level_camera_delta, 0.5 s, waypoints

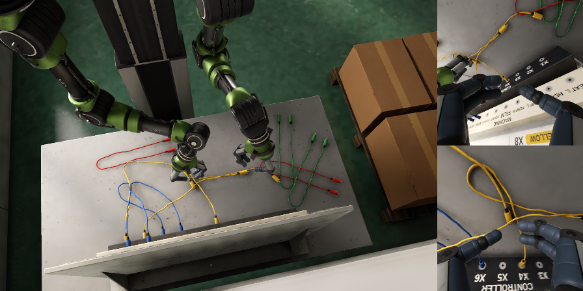R -102 1241 373, 13 97 -22, 92 -4 39, 24, tips 0 -21 129, 12 20 131, -12 20 131. L 107 1052 353, -15 97 -21, 83 0 -56, 25, tips 0 22 129, 12 -20 130, -12 -20 130. Base. Camera 2153, 0 93 38, 100 0 0

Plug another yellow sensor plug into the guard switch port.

R496531505502491505499t500500500i500500500m500501500 L500500499500500500499t500501500i500499500m500500500 B500499500
